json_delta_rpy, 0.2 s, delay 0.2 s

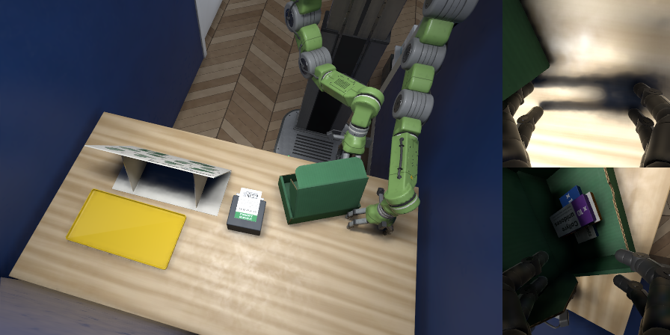R 506 61 145, 45 5 -89, -89 -9 -45, 80, tips 18 -53 146, 18 43 145, -18 43 145, -18 -60 146. L 634 203 17, 6 -3 -100, -11 99 -4, 121, tips 19 66 147, 18 -71 144, -18 -65 147, -18 65 147. Base. Camera 1036 -141 1101, -42 -10 -90, -27 96 2

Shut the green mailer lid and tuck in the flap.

{"right": {"position": {"x": -0.4, "y": -0.4, "z": 0.0}, "rotation": {"roll": 0.1, "pitch": -0.2, "yaw": -0.2}, "grip": 0.56, "ring": {"ring_x": 0.0, "ring_y": 6.6, "ring_z": -0.3}}, "left": {"position": {"x": -0.5, "y": -0.4, "z": 0.5}, "grip": 0.92, "index": {"index_x": 0.0, "index_y": 2.1, "index_z": 0.8}}}
